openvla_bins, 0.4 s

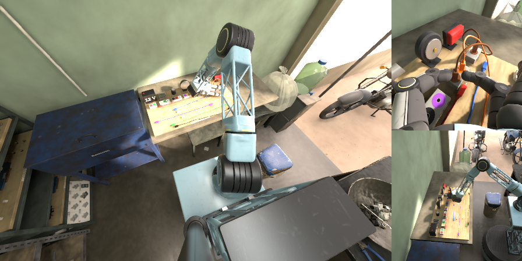R 135 -393 1160, 53 -36 77, 81 49 -33, 18, tips 0 -22 158, 30 124 157, 0 19 160, -30 124 158. Camera 848, 0 -51 -86

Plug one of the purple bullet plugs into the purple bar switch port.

122 126 110 128 128 128 34 128 126 128 128 128 128 128 129 128 128 128 128
